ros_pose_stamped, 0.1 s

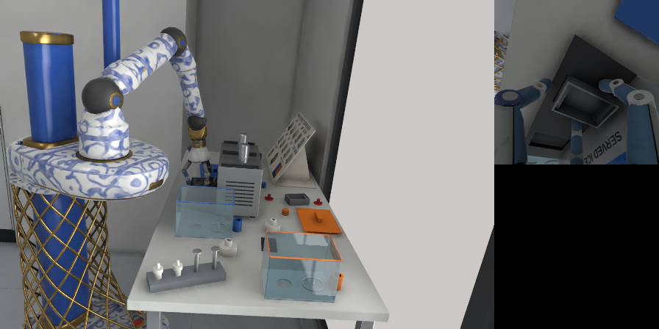R 106 454 760, 10 4 -99, 87 49 11, 80, tips 0 -50 147, 40 23 147, -41 24 147. Base. Camera 930 -784 1349, -42 85 -32, 88 47 9
pose: {position: {x: 0.1061, y: 0.4535, z: 0.7597}, orientation: {x: 0.504, y: 0.862, z: 0.044, w: 0.035}}
gripper: {position: 0.0800}
thumb: {thumb_x: 0.0000, thumb_y: -0.0501, thumb_z: 0.1470}
index: {index_x: 0.0404, index_y: 0.0235, index_z: 0.1466}
middle: {middle_x: -0.0408, middle_y: 0.0238, middle_z: 0.1469}
base: {forward: 0.0000, left: 0.0000, turn_left: 0.000}

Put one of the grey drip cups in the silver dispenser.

pose: {position: {x: 0.1071, y: 0.4535, z: 0.7603}, orientation: {x: 0.504, y: 0.862, z: 0.045, w: 0.035}}
gripper: {position: 0.0771}
thumb: {thumb_x: 0.0000, thumb_y: -0.0451, thumb_z: 0.1460}
index: {index_x: 0.0404, index_y: 0.0233, index_z: 0.1467}
middle: {middle_x: -0.0412, middle_y: 0.0235, middle_z: 0.1467}
base: {forward: 0.0004, left: -0.0001, turn_left: 0.000}
